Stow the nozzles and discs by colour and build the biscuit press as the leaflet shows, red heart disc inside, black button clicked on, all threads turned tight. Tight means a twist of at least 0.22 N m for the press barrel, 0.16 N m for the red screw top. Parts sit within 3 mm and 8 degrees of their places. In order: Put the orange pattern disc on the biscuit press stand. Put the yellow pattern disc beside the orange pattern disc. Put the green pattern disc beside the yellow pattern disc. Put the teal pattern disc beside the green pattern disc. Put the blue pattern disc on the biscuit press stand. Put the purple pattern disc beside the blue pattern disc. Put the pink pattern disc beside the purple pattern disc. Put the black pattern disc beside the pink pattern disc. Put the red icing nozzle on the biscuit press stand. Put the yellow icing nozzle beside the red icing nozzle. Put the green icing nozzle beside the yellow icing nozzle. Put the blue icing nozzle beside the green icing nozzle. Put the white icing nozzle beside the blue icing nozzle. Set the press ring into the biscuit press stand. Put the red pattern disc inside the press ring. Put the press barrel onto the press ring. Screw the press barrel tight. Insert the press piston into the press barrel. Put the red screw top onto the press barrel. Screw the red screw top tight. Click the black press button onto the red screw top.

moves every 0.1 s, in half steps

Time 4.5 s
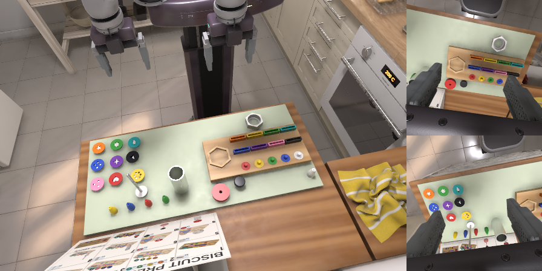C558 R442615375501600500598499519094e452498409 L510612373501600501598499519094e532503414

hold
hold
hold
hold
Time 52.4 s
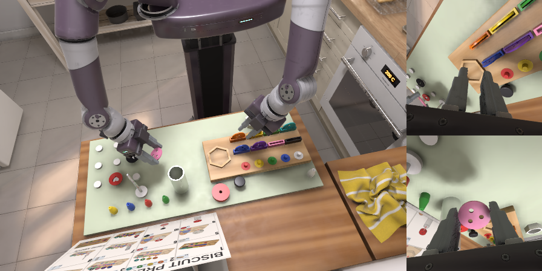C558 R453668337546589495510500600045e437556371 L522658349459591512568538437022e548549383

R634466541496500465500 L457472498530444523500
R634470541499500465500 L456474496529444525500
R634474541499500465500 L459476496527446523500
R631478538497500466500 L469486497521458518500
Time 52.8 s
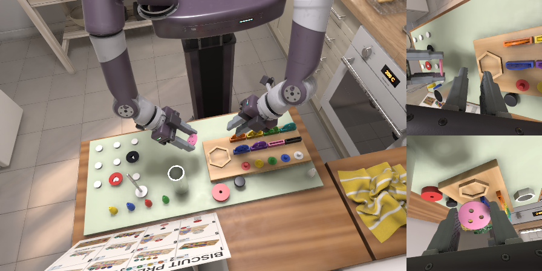C558 R486662345568573493511500599045e448554374 L512652348440579509578561483022e548549382

R619484533498502469500 L480498499514474512500
R590500521497502479500 L492502501505488507500
R557514510 L499500502500496503500
R527512502
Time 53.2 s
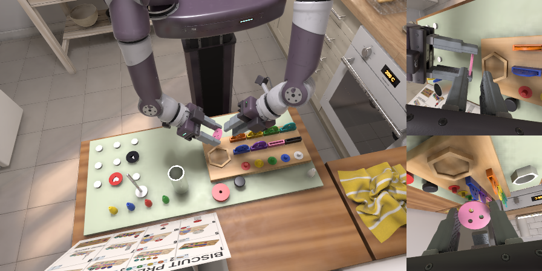C558 R502663349576565491511500599045e458559375 L510652348436577507576564492022e548550382

hold
R500498503
hold
L499500504
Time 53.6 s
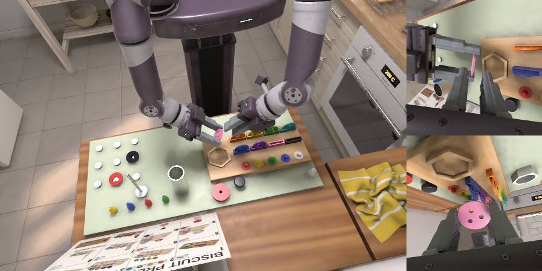C558 R503663349576564491512500599045e458559375 L510653348436577507576564492022e548550382

L492508503502498501500
L482518503503496503500
L475528505503496503500
L472530505
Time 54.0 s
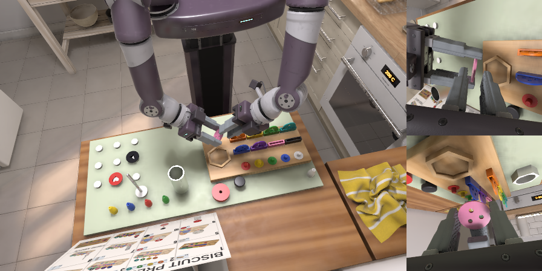C558 R503663349576564491512500599045e458559375 L506658348435576507575565495022e546554381

L475528505
L480522504500498500478
L489510504
L497500503
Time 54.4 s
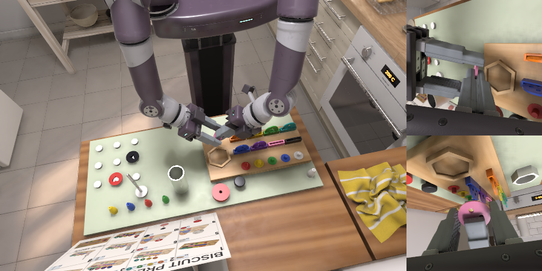C558 R502663349576564491511500599045e458559375 L502661349435576507576565496002e543558380

R503498503
R503498503500500500513 L500500503
hold
hold
hold
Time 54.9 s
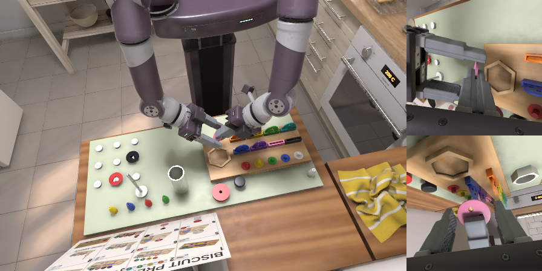C558 R503663349576564491511500599058e458559375 L502662349435576507576565496002e543558380

R497498503 L503496503498502499500
R485490503500500506500 L510490503494510498500
R465484504501500514500 L521482503490518494500
R428488501502498525500 L544478504482534487500
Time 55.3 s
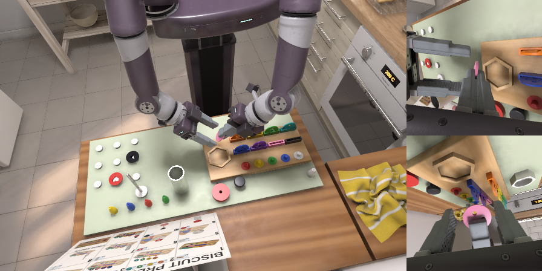C558 R497661349571570492511500599058e457556376 L505659349438578509577562484002e544556381

R393498498503498534500 L566478506476548482500
R373510494505498541500e457464495 L580488508471554478500e509484505
R366518493503498545500 L587504512470558474500
R362526492505498546500 L590516512468560475500
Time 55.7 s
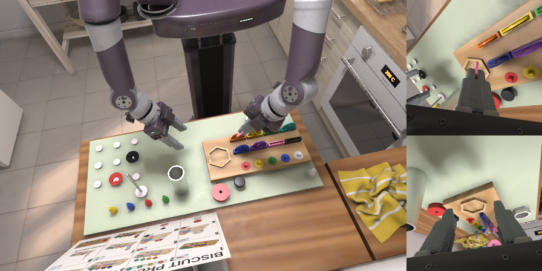C558 R469664348548587495510501600058e447549376 L523658350456589512569542441002e549550383

R362530492505498546500 L590522512468560475500
R365536492504498548500 L587526509468558475500
R366538493504500548500 L584528509470558474500
R370540494503500545500 L582530509470558474500
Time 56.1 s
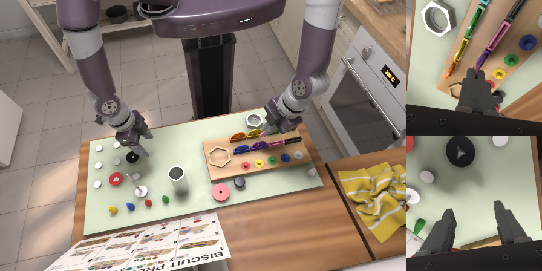C558 R440672346518598499508500600058e439550372 L541664352475597505540515410002e553549385

R382538493502498541500 L574530508471552478500
R419536496501498530500 L553530506479536485500
R459532499500500518500 L530528505489520491500
R483518501 L515516505495508496500
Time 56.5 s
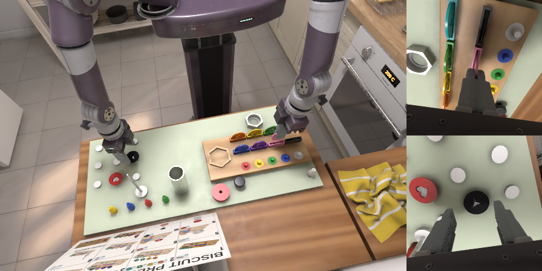C558 R425679345501600500507500600058e434556368 L550671352485599498519501402002e557551386

R496504502 L506504502
L502500504498500499500
hold
L500498503
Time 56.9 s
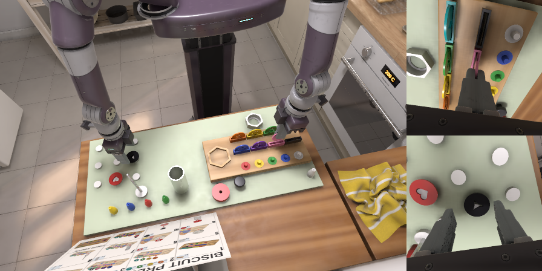C558 R425680345500600500507500600058e434556368 L551671353485599497519500402002e557551386

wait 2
L502498501
hold
L502500501
L502500501
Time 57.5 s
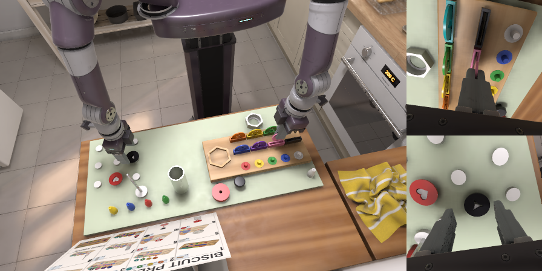C558 R425680345500600500507500600058e434557368 L551671352485599497519500402002e556552386

hold
hold
R503508505 L500508503502500501500
R508520507 L500518503
R508534507 L500524503
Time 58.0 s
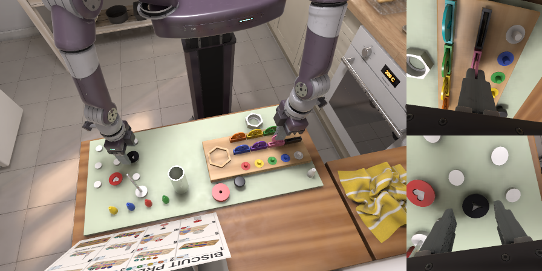C558 R426682346500600500507500600058e434559368 L551673352485599498519501402002e557554385

R506540505 L502524501
R505532504 L502522501
R503520503 L500520503
R500508503 L500512503
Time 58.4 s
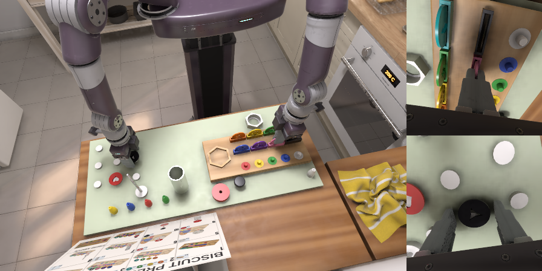C558 R426689346500600500507500600058e434565366 L550678352485599498519501402002e557558383

R500500503500500500484 L500504503500500500520
hold
hold
R502498501
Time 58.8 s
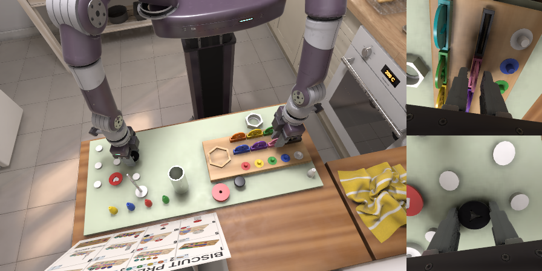C558 R426690346500600500507500600045e434566366 L550679352485599498519501402022e557559383

R503496503 L503494503
R509482502500500494500 L502476504
R521466503498500487500 L500456503
R557454504497502476500 L496436502
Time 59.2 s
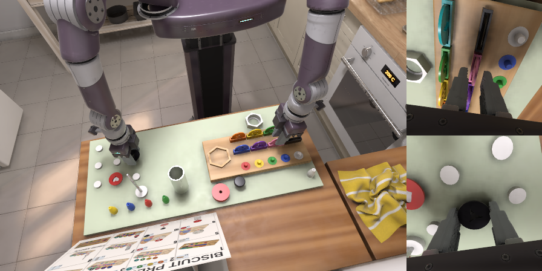C558 R429686346504600500507500600045e434562367 L550674352485599498519501402022e557555385

R594448507497502466500 L490428502502496501500
R621446506495500459500 L477434502509484505500
R634446507495500456500 L462446499518468513500
R637450507497502455500 L447460497526452519500
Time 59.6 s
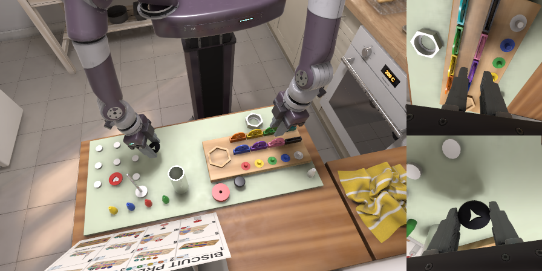C558 R452675347530595497509501600045e441555372 L545661352481598502531508405022e554545388

R637454507498502453500 L436470495530442523500
R638458508496500452500 L427476496533440526500
R637462509495500454500 L424478493533438526500
R633466511497502455500 L424482493533436526500
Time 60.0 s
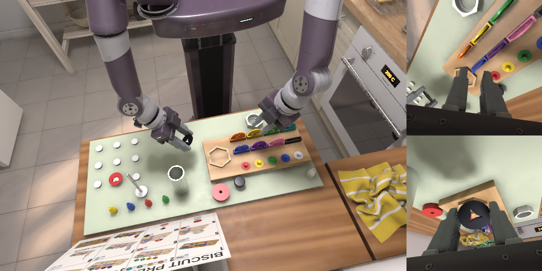C558 R478668348556583494510500599045e450555375 L532656351465593511561532427022e552546385

R623470510497502458500 L424484493533436526500
R591480507498500469500 L427484490532438527500
R557492504497500482500 L430488490529442525500
R529498503498500490500 L446496493523456520500
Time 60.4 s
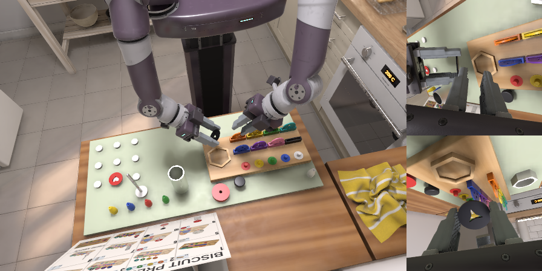C558 R502663348575566492511500599045e458559376 L515652348442581510578558477022e549549383

L466502497515470513500
L484502500506484508500
L496500502502494504500
hold
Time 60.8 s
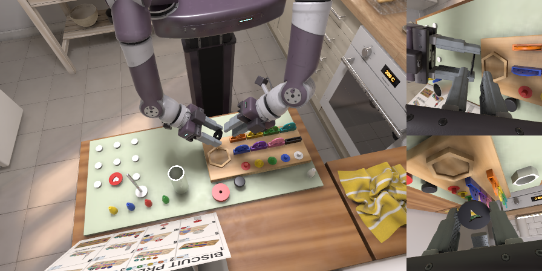C558 R503663349576565491511500599045e458560376 L510653347436577507576564492022e548551383

hold
L489508504
L476520506501498498500
L471528507
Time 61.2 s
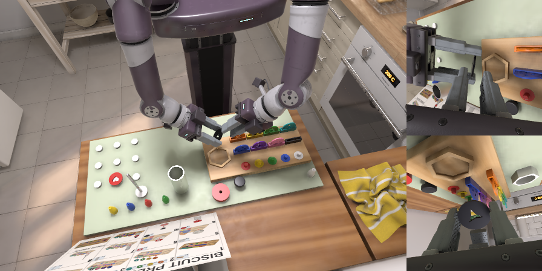C558 R503663349576565491511500599045e458560376 L508655348436577507576564493022e547553382

L469530505500500497500
L475528505
L480520504500500500478
L492512503
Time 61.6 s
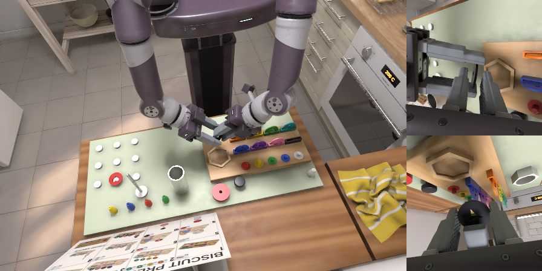C558 R503663349576564491511500599045e458560376 L502661348437578508577563493008e543558381

Re500496484 Le497496492
L500500503
R503496503500500500513
hold
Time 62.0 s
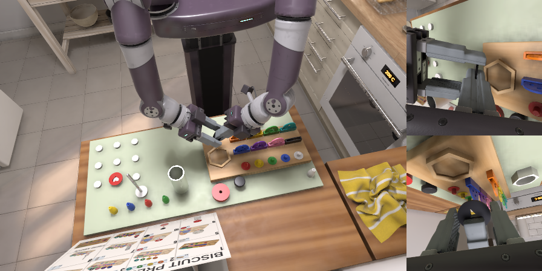C558 R503663349576565491511500599059e458559374 L502662348437577508577563493002e542558380

hold
R500498503
R499498502500502500500 L503496503498500499500
R489490501503506503500 L511488502494506498500
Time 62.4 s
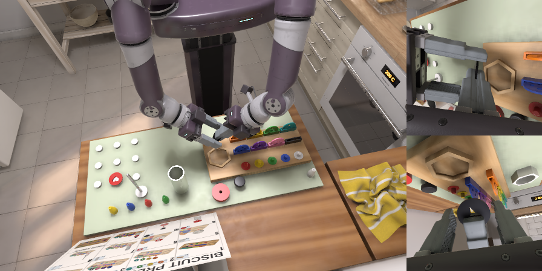C558 R503663349576565491512500599058e458559374 L502662348438578507577563493002e542557381

R474482499509514508500 L526478504491516495500
R454470489515528516500 L556474506484532489500
R434462472520538523500 L584474509476546482500
R424464451525546526500 L606488515473556479500
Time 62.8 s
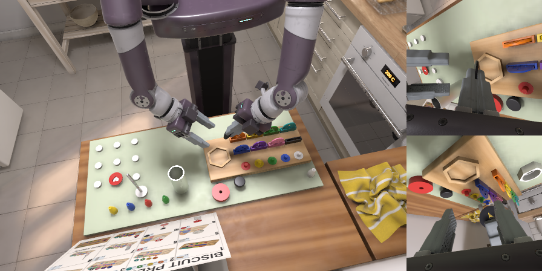C558 R495658346568572486527494596058e455549377 L510658349443582509578557474002e547551382

R421470429526552531480 L615506517471560475500
R421478417530554533500 L619518518471560475500
R424484414531554532500 L619522515471560475500
R424488416528552532500e501488477 L616526515468560475500e539492504
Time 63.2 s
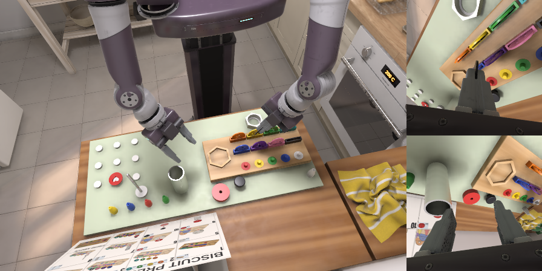C558 R476652329541589482567484573057e454540373 L538660352464593511560532427002e556548384

R426490418525552532500 L612530514468558475500
R424494419525552532500 L605532516471556475500
R425504422526552531500 L596530514474552478500
R423522426524550531500 L570530510482536484500
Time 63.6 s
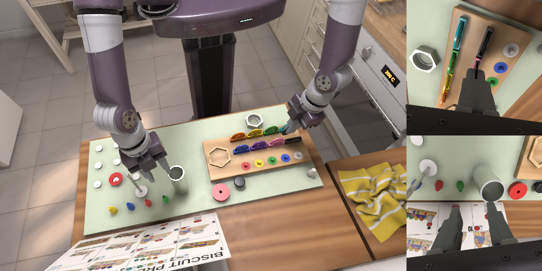C558 R459652311515598491591490540038e454545365 L560667355481598501527506404002e564548386

R427546438521544528500 L540528505489520491500
R442576463513528519500 L519518503
R459598489
R476586503499502504500 L500500506498500499500
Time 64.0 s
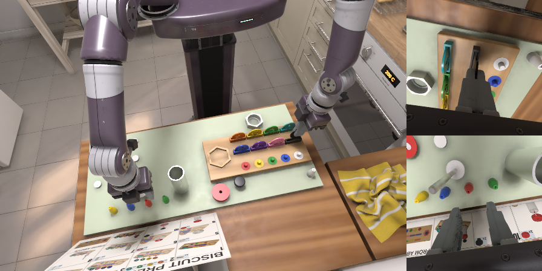C558 R447667302501600501598499519038e451566357 L565671355485599498519501402002e567551386

R489558509 L500498506
R498528509
hold
hold
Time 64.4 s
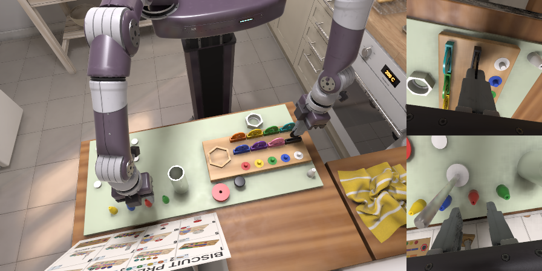C558 R445675303500600500598500519038e451572356 L565671355485599497519500402002e567551386

hold
R500500503 L499508502
L497518503
L499524502500500500500
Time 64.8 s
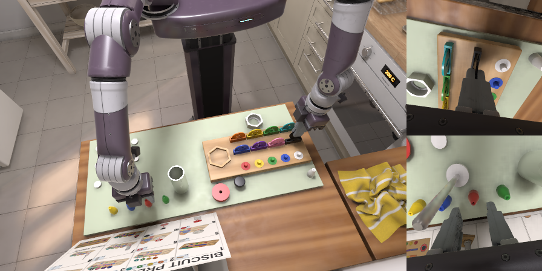C558 R445675303500600500598500519038e451572356 L565673355485599498519500402002e567553386

L500524500
L500524503
L500520503500500500500
L500512503
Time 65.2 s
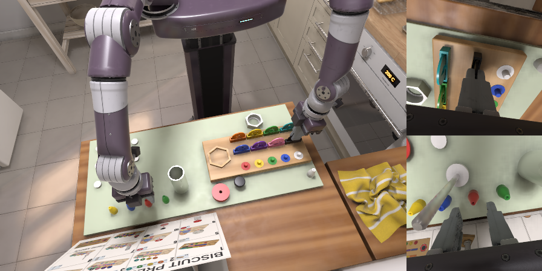C558 R445675303500600500598500519038e451572356 L565678355485599498519501402002e567558384

L500504503500500500520
hold
hold
hold
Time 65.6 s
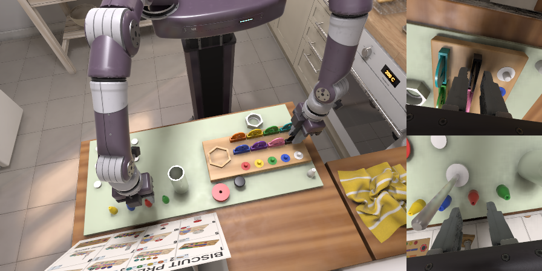C558 R445675303500600500598500519038e451573356 L565679355485599498519501402022e567558384

R500496503 L500494503
L500478503
L502458504
L506440505
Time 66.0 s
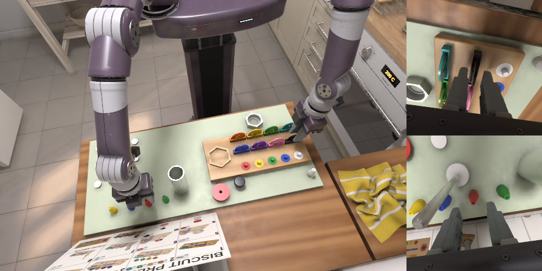C558 R445675303500600500598500519038e451572356 L565675355485599498519501402022e567554385

L512432510500496500500
L531440522504484498500
L551456536510468495500
L572478546512452492500
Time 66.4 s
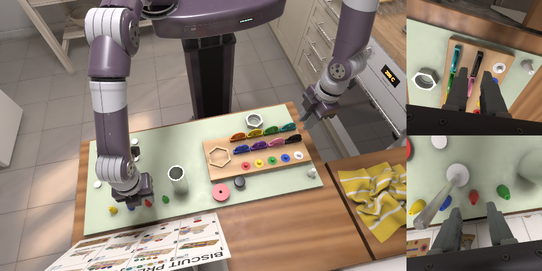C558 R445675303500600500598500519038e451573356 L571662359487599499531503405022e570543391

L587496556515440489500
L593508561516434487500
L593514564516432487500
L587518561516434487500
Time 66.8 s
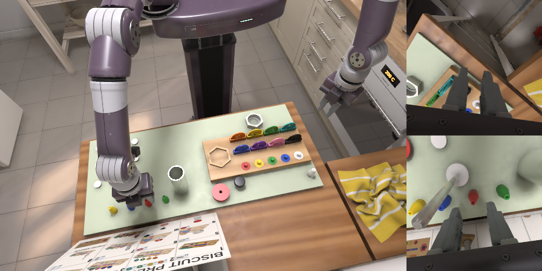C558 R445675303500600500598500519038e451573356 L588663370493600504566508426022e580542395

L578520556515440489500
L559516542511456491500
L538510527508472494500
L518504513504486495500
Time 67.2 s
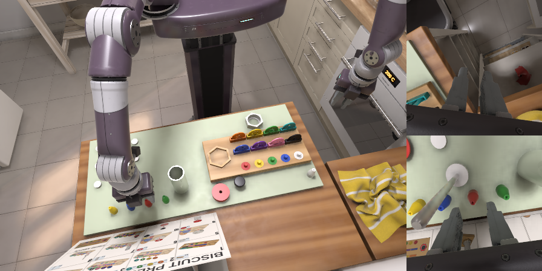C558 R446675303500600500598500519038e451573356 L603667380496599512590508458022e589546397

L506500505
hold
hold
hold
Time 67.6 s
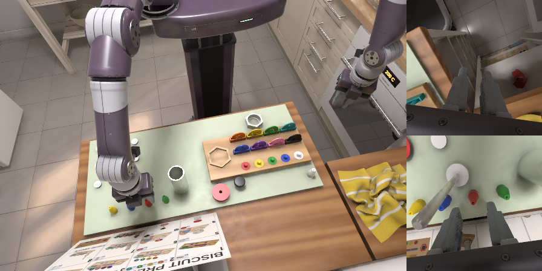C558 R445675303500600500598500519038e451573356 L604667381497599512591507460022e589546397

hold
R500514503
R499532502
R499550502
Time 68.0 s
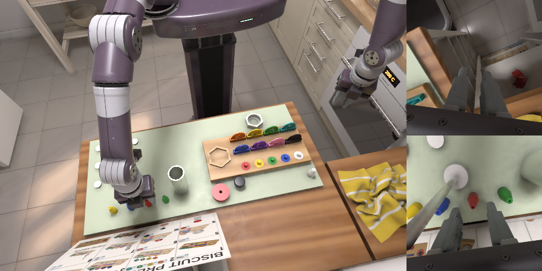C558 R445679303500600500598500519038e451576356 L604667381497599512591507460022e589546397

R499558502
R499548504
R500530503498500499478
R500512503
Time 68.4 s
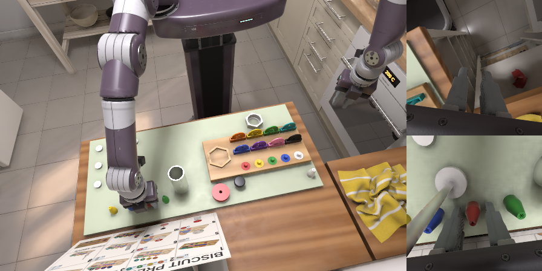C558 R445689303500600501598500519034e450586356 L604667381498599512591507460022e589546397

hold
hold
R499494502
R502476501499500502495
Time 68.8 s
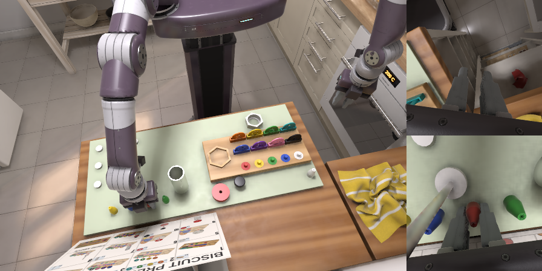C558 R445689303500600500598500519020e450586356 L604667381497599512591507460022e589546397

R510452501
R538426501
R571414500
R603432496
